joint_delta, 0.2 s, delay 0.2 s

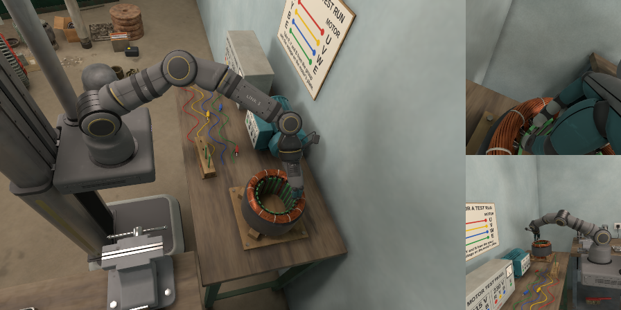R joints -10 58 -48 66 -1 51 95, 583 -273 981, 24 -12 -96, -26 -96 6, 6, tips 13 26 104, 13 52 105, 5 37 62. Torso joints 579. Base. Camera 241 -567 1653, 22 55 -81, 97 -23 11

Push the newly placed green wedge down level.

R483452520579447401357501t500500500m500500500 B500500500
